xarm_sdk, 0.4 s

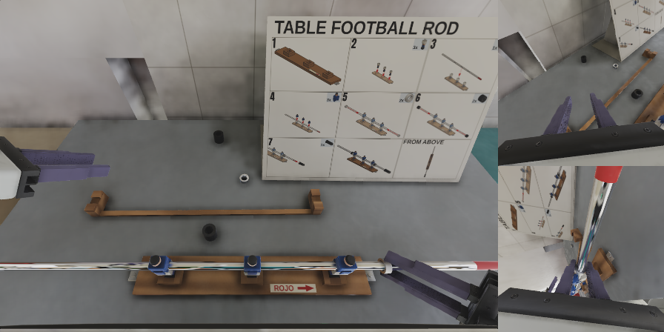R 255 -283 888, 61 71 -35, -50 0 -87, 27. L 433 331 988, 57 -40 -71, -57 -82 0, 46. Base. Head 0 52. Camera 145 0 1351, 62 0 -79, 0 -100 0
right.set_servo_cartesian([254.8, -282.8, 888.0, -112.2, 20.5, -48.9])
right.set_gripper_position(177)
left.set_servo_cartesian([432.8, 330.9, 987.6, 179.9, -44.4, -34.8])
left.set_gripper_position(304)
base.move(0.0, 0.0, 0.0)
head.move(0.0, 52.0)

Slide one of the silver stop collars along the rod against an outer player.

right.set_servo_cartesian([254.2, -228.2, 887.0, -112.2, 20.6, -48.7])
right.set_gripper_position(1)
left.set_servo_cartesian([432.8, 330.8, 987.7, 179.9, -44.4, -34.9])
head.move(-0.1, 51.9)
